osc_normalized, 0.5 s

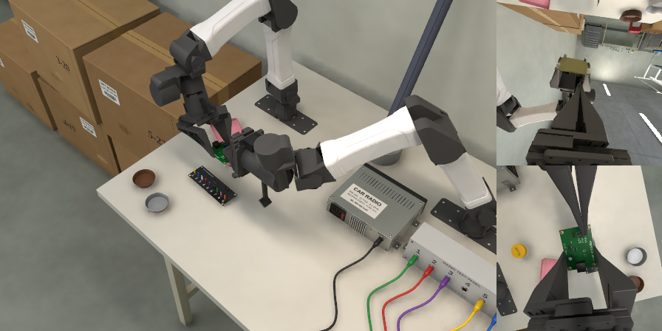R 384 -234 142, 10 43 -90, 99 -11 6, 49. L 401 -196 168, -11 -99 -12, 99 -12 7, 0. Camera 929 387 995, -48 -47 -74, -69 72 -1

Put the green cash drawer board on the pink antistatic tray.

[-0.008, 0.001, -0.001, -0.003, -0.020, 0.043, -0.04, -0.007, 0.006, -0.019, 0.026, 0.028, 0.000, 1.00]
